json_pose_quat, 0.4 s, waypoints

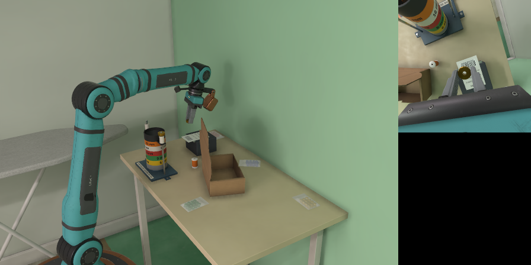R 700 132 176, -25 7 -97, 26 97 0, 28. Camera -273 -1287 870, 54 74 -41, 80 -60 -3
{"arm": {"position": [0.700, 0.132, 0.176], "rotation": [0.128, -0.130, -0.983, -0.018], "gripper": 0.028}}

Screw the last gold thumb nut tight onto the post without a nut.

{"arm": {"position": [0.581, 0.163, 0.236], "rotation": [0.125, 0.269, -0.954, 0.035], "gripper": 0.020}}
